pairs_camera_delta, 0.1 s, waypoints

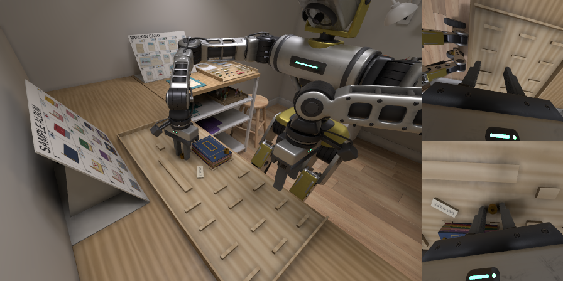R -100 48 687, -2 81 59, -81 -36 46, 30. L 185 95 478, -2 80 59, -79 35 -51, 50. Base. Camera 472, 2 -80 -59

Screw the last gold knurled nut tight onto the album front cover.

R: position x=+0 y=-1 z=+0 rotation rx=+0.2 ry=+0.7 rz=+0.0 grip=-20 | L: position x=+0 y=+0 z=+0 rotation rx=+0.2 ry=-0.1 rz=-0.3 | base forward=+0 left=+0 turn_left=+0.0
